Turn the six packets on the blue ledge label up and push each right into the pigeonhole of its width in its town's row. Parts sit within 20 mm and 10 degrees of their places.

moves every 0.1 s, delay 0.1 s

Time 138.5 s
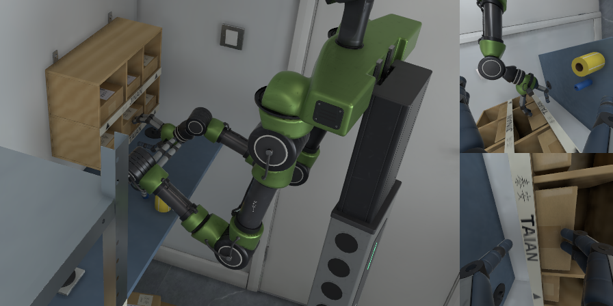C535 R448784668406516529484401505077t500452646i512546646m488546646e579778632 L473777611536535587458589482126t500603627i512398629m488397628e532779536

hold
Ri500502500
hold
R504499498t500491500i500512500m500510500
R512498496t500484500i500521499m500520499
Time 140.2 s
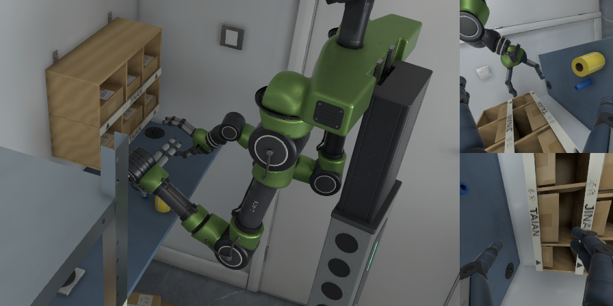C535 R475780660406517529484401505109t500437646i512563646m488563647e605780626 L473777611536535587458589482126t500603627i512398629m488397628e532779536

hold
hold
R501500500
R501501500
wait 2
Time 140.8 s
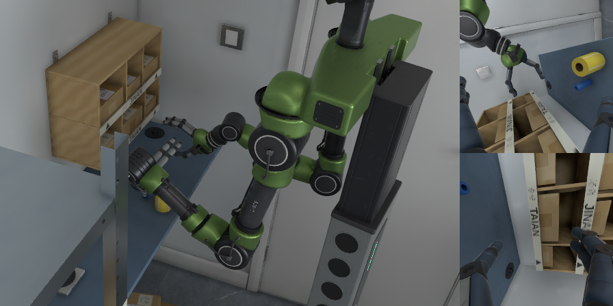C535 R475781660406517529484401505109t500437646i512563646m488563647e605780626 L473777611536535587458589482126t500603627i512398629m488397628e532779536

hold
hold
hold
hold
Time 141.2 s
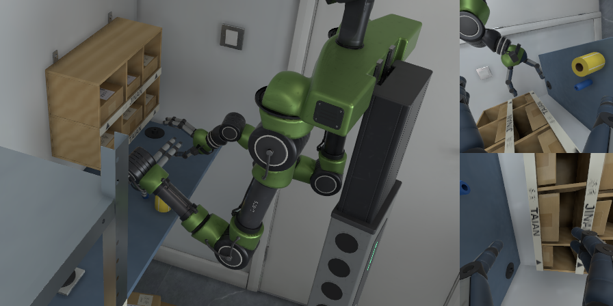C535 R475781660406517529484401505109t500437646i512563646m488563647e605780626 L473777611536535587458589482126t500603627i512398629m488397628e532779536

hold
hold
hold
hold
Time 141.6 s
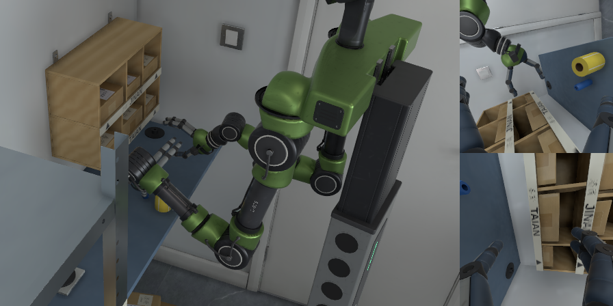C535 R475781660406517529484401505109t500437646i512563646m488563647e605780626 L473777611536535587458589482126t500603627i512398629m488397628e532779536

done
